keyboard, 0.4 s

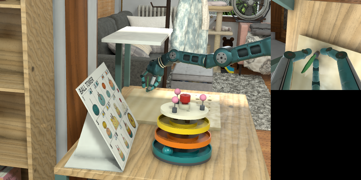R 84 548 2030, -32 93 17, 82 37 -44, 29, tips 0 -23 153, 20 12 152, -20 12 152. Base. Camera 585, 1 27 96, 100 -3 0

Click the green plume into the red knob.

> f2 x13 thumb 0 6 0 index -4 -2 0 middle 4 -2 0
